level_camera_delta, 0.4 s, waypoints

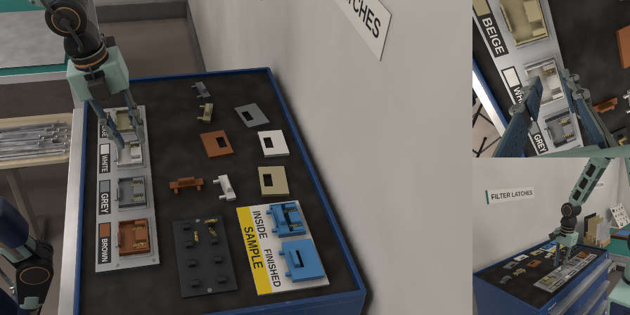R -201 663 795, 23 97 4, 96 -24 17, 32. Camera 716, 2 67 74, 100 -2 0

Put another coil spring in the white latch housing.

R609493379497501517499
